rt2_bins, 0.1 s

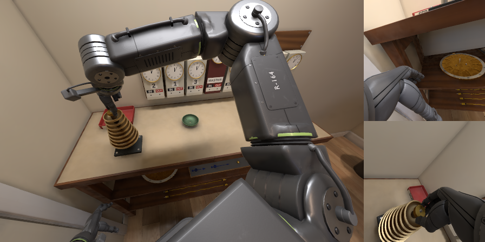R 510 -32 1052, 0 0 -100, 99 15 0, 15, tips 14 25 104, 19 57 106, 4 47 103, -9 36 47, -18 35 42. L 336 137 706, 1 -43 -90, -100 -5 1, 81, tips 13 10 103, 18 -89 104, 3 -89 105, -11 -90 102, -24 -88 86. Base. Head -33 44. Camera 122 -50 1312, 60 -39 -70, -55 -83 0

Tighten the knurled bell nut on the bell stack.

0 128 128 132 128 128 128 251 122 112 138 129 139 133 128 131 129 128 128 128 128 128 128 128 128 128 128 128 128 0 128 128 128 128 128 128 128 128 128 128 128 128 128 128 128 128 128 128 128 128
